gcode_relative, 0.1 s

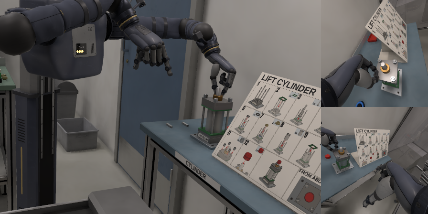R 468 -109 254, 1 26 -97, 100 -5 0, 72, tips 15 -12 123, 15 106 124, 6 44 74, -10 40 66, -21 39 60. L 593 148 166, 1 -21 -98, -100 -5 0, 0, tips 15 -37 123, 20 -56 126, 6 -44 65, -10 -41 58, -22 -41 52. Base. Camera 986 -1028 427, -45 86 -26, 87 48 9

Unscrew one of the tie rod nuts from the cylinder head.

T1 G91 G1 X0.0 Y0.0 Z0.0 A0.0 B0.0 C0.0 S71.7
T2 G91 G1 X-0.5 Y-0.3 Z0.9 A-0.1 B0.0 C11.6 S0.5
